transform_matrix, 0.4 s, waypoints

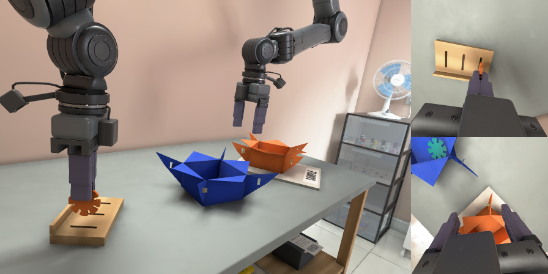R 116 -138 143, 0 0 -100, 70 -72 0, 80. L 322 299 79, 0 0 -100, -31 95 0, 3. Base. Camera 69 624 270, 21 -95 -23, -97 -24 11
right matrix: 0.718 0.696 0.001 0.116 0.696 -0.718 0.000 -0.138 0.001 0.001 -1.000 0.143; gripper: 0.080
left matrix: -0.950 -0.311 0.003 0.322 -0.311 0.950 -0.001 0.299 -0.003 -0.002 -1.000 0.079; gripper: 0.003
base: 0.000 0.000 0.000

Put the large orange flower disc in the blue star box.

right matrix: 0.718 0.696 0.001 0.116 0.696 -0.718 -0.001 -0.139 0.000 0.001 -1.000 0.143
left matrix: -0.921 -0.387 0.047 0.296 -0.389 0.919 -0.053 0.255 -0.022 -0.067 -0.997 0.142; gripper: 0.000
